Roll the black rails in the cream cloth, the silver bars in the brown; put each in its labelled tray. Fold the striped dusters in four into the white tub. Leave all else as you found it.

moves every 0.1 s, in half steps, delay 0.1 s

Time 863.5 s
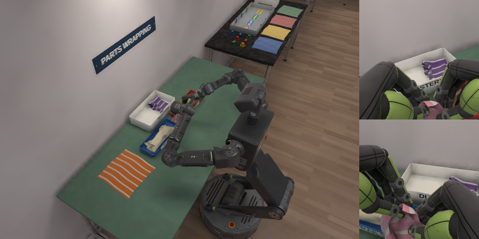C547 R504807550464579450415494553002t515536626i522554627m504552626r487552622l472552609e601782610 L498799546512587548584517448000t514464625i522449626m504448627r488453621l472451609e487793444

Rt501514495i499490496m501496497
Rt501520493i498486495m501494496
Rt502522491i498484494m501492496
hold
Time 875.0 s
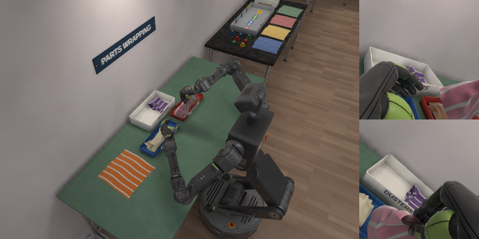C547 R505790553489599511411486544000t515537625i521552626m504553627r487547622l472549609e585751594 L487811526546531583584514448050t515486624i521421626m504420626r488420622l473418609e505814400

hold
hold
hold
hold
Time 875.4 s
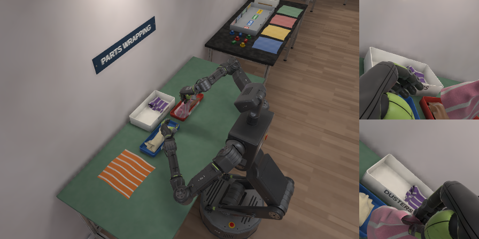C547 R506790553489599511411486544000t515537625i521552626m504553627r487547622l472549609e585751595 L487811526546531583584514448050t515486624i521421626m504420626r488420622l473418609e505814400

hold
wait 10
L500490507501506502500t500509500i500491500m500491500r500490500l500493500
L497480514502512503500e483488518
L494474520504518502500
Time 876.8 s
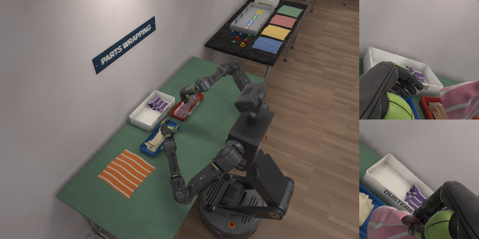C547 R506790553489599511411486544000t515537625i521552626m504552627r487547622l472549609e585751595 L487810526548530582583514447053t515487625i521419626m504419626r488419622l473416610e504814401

L495470526505522504500l500497499
L498468527506522506500
R503498501 L501470525504522507500
L504476526504524507500
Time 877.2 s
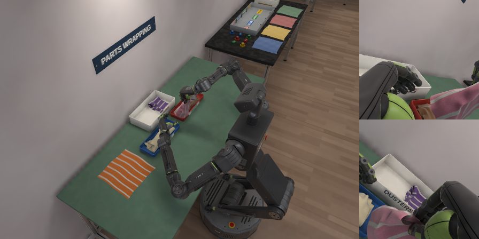C547 R506790553489599511411486544000t515537625i521552626m504552627r487547622l472549609e585751595 L486804531559529575574519435068t515495624i521412626m504412626r488411622l473410609e500816410

L506480525505524504500
L507486524505522504500
L510490524506520506500
L514494522505514504500
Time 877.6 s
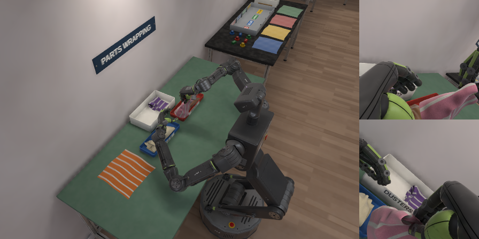C547 R506790553489599511411486544000t515537625i521552626m504552627r487547622l472549609e585751595 L487800536570530565560524424068t515495624i521412626m504411626r488411622l472409608e498820422

L517498520501506502500
L521502520
L523504519
L525508518500500500500
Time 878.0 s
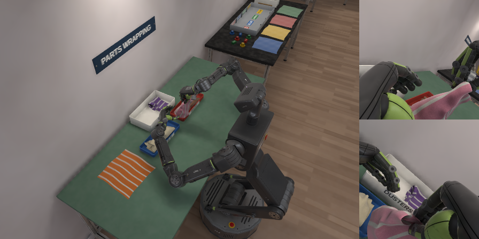C547 R506790553489599511411486544000t515537625i521552626m504552627r487547622l472549609e585751595 L490800541574530560554526420068t515495624i521412626m504411626r488411622l472409608e497821428

L527510517
L524510513
L517506508
L509502504
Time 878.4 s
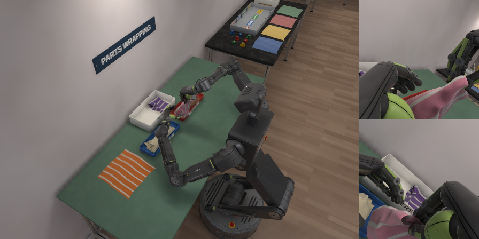C547 R506790553489599511411486544000t515537625i521552626m504552627r487547622l472549609e585751595 L495802544574530560554526420068t515495624i521412626m504411626r488411622l472409608e498823429

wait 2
L502498499
Lt500496500i500503500m500504500r500504500l500503501
L503498501500504500500t500495500i500504500m500505500r500505500l500507501
L504498502500508500500t500495500i500504500m500505500r500505500
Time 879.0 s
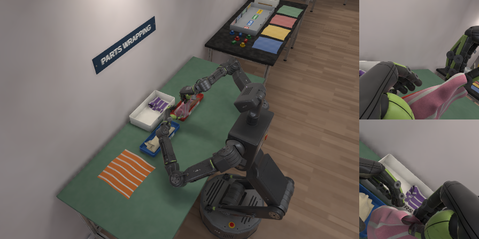C547 R506790553489599511411486544000t515537625i521552626m504552627r487547622l472549609e585751595 L496803545574530560554526420067t515495624i521412626m504412626r488411622l472409609e498823429

L506500506500512500500t500495500i500504500m500505500r500505500l500504500
L507500507500516500500t500496500i500504500m500505500r500505500l500503500
L506500506500514500500t500496500i500505500m500505500r500505500l500504500
L505500504500510500500t500496500i500505500m500505500r500505500
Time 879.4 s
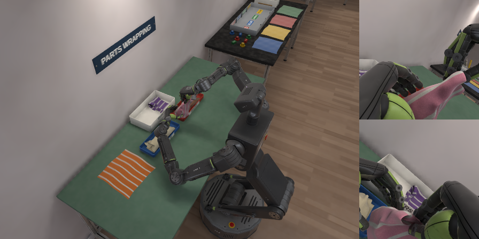C547 R506790553489599511411486544000t515537625i521552626m504552627r487547622l472549609e585751595 L497803546579529553547526416055t515488624i521418626m504419626r488418622l473417609e498824434

Lt500496500i500505500m500506500r500505500l500503500
L503498501t500496500i500505500m500506500r500505500l500504500
Lt500496500i500506500m500506500r500505500
Lt500496500i500506500m500506500r500505500l500504500
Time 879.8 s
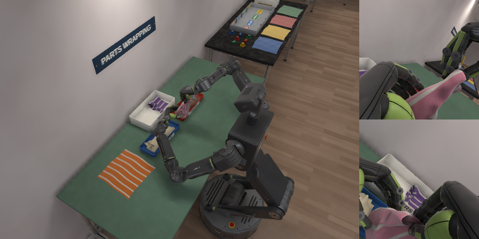C547 R506790553489599511411486544000t515537625i521552626m504552627r487547622l472549609e585751595 L497804546582529550543526414044t515484624i521424626m504426626r488424622l473421610e498824436

Lt500496500i500506500m500506500r500505500l500504500
Lt500496500i500506500m500506500r500505500l500504500
Lt500496500i500506500m500506500r499505500l500504500
Lt500495500i500506500m500506500r499505500l500504500
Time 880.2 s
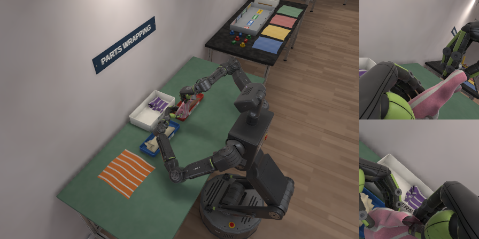C547 R506790553489599511411486544000t515537625i521552626m504552627r487547622l472549609e585751595 L497804546582529550543526414032t515479624i521431626m504433626r488430622l472426610e498824436

Lt499495500i500506500m500506500r500505500l500504500
Lt499495500i500506500m500506500r500505500l500505500
Lt500495500i500506500m500506500r500505500l500505500
Lt500495500i500506500m500506500r500505500l500506500
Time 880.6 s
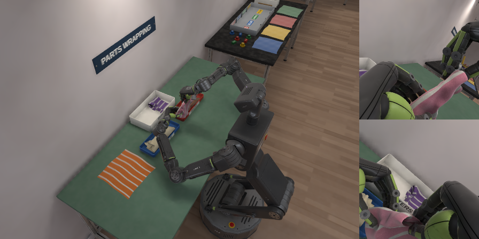C547 R506790553489599511411486544000t515537625i521552626m504552627r487547622l472549609e585751595 L497804546582529550543526414019t515474625i521439626m504440626r487436622l472431610e498824436

Lt500495500i500507500m500506500r500505500l500506500
Lt500495500i500507500m500506500r500505500l500506500
Lt500495500i500507499m500506499r500505500l500506500
Lt500494500i500508498m500506499r500505500l500506500
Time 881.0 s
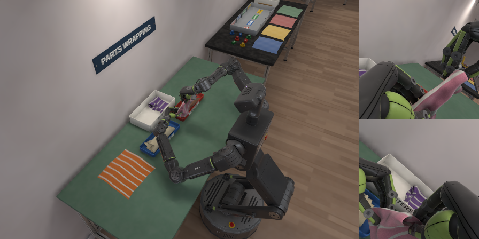C547 R506790553489599511411486544000t515537625i521552626m504552627r487547622l472549609e585751595 L497804546582529550543526414006t515468625i521446626m504448626r487442622l472439610e498824436

Lt500494499r500505500l500506500
Lt500493500r500506500l501506500
Lr500506500l501506500
Lt500491497i499505498m501503499l500505499
